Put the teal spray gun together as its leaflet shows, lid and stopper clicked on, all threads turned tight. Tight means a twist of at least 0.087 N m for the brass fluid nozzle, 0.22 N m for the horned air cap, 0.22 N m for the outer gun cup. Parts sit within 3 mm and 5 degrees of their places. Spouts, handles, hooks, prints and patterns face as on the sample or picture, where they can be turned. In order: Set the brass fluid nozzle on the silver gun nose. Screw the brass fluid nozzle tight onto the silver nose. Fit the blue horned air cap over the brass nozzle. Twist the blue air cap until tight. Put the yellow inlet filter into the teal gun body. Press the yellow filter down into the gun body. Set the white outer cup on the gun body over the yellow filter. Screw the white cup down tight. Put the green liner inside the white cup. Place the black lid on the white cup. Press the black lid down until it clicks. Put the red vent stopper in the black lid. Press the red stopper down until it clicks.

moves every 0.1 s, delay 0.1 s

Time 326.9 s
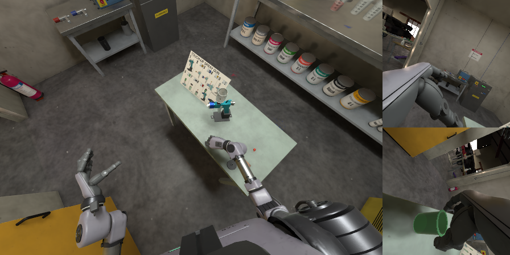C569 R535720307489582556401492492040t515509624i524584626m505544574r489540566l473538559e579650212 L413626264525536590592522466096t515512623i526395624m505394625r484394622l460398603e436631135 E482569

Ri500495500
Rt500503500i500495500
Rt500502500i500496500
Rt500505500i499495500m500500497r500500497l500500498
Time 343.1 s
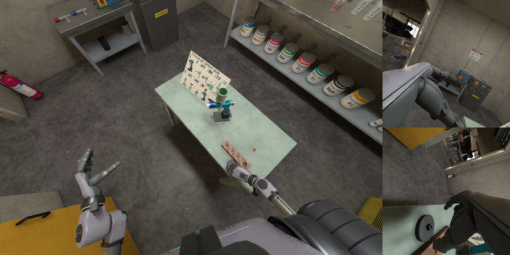C569 R571725262503581558402492517049t515503625i524591625m505544574r489540566l473538559e612623183 L413626264525536590592522466096t515512623i526395624m505394625r484394622l460398603e436631135 E482569

hold
hold
R500500501500500500500
hold
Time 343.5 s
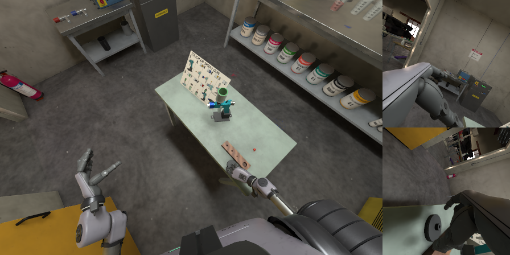C569 R571726262503581558402492517049t515503625i524591625m505544574r489540566l473538559e612624184 L413626264525536590592522466096t515512623i526395624m505394625r484394622l460398603e436631135 E482569

hold
R500503502
R500505504500501499500
R500507506
R500508505
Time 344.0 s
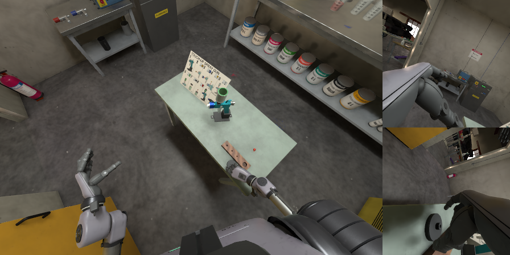C569 R571728263504581558402492518049t515503625i524591625m505544574r489540566l473538559e610626184 L413626264525536590592522466096t515512623i526395624m505394625r484394622l460398603e436631135 E482569

R501508506
R501508506
R500508506
R500508506
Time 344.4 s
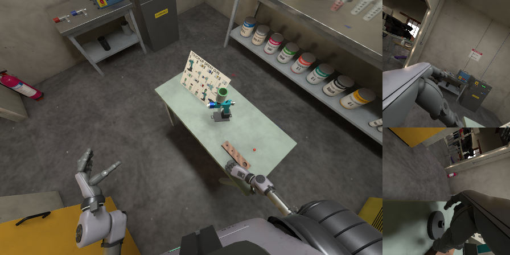C569 R571732266504581558402493518049t515503625i524591625m505544574r489540566l473538559e608629187 L413626264525536590592522466096t515512623i526395624m505394625r484394622l460398603e436631135 E482569

R501508505
R501506504
R500504503
R500503502
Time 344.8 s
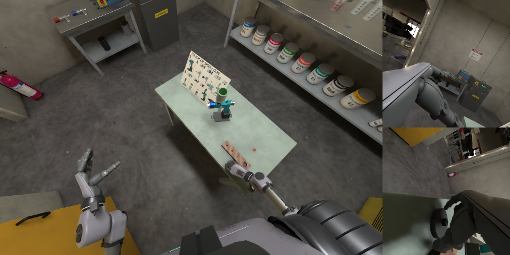C569 R571734268504581558402493518049t515503625i524591625m505544574r489540566l473538559e607631190 L413626264525536590592522466096t515512623i526395624m505394625r484394622l460398603e436631135 E482569

hold
hold
Ri500497500
Rt500503500i499494500
